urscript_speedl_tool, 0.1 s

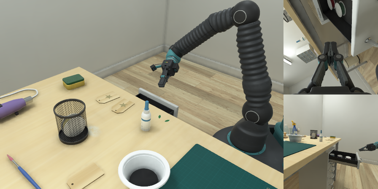R 111 549 950, -35 32 -88, 40 90 17, 0. Camera 695, 2 54 84, 100 -3 0

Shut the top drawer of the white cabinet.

speedl(in_tool([0.030, 0.164, -0.015, -0.01, -0.21, -0.40]), a=5)
rq_move(255)
